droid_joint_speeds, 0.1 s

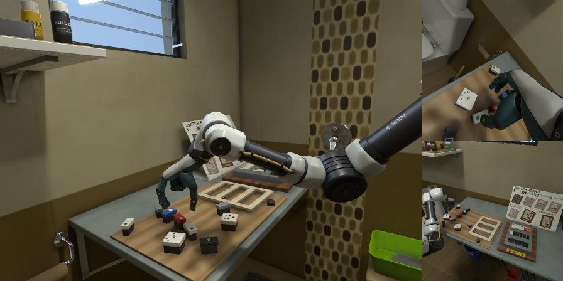R joints 27 30 90 15 -81 23, 547 -454 115, 0 0 -100, 90 -43 0, 58, tips 15 10 125, 23 83 125, 6 84 126, -10 40 66, -22 39 60. Torso joints 365. Base. Camera 560 160 393, -17 -97 -18, -98 17 -4

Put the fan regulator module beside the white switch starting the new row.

[0.01, 0.01, -0.04, 0.02, 0.02, -0.01, 0.39, 0.000, 0.000, 0.000, 0.000, 0.000, 0.000, 0.000, 0.000, 0.000, 0.000, 0.000, 0.000, 0.000, 0.000, 0.000, 0.000, 0.008, 0.045, 0.14]
